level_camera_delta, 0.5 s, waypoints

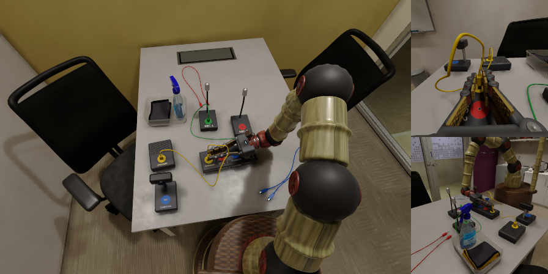R 31 770 386, -96 18 -22, -22 1 97, 13. Base. Head 3 58. Camera 852, 0 85 53, 100 0 0

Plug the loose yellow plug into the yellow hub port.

R499520500501501495487 B500500500 E499500
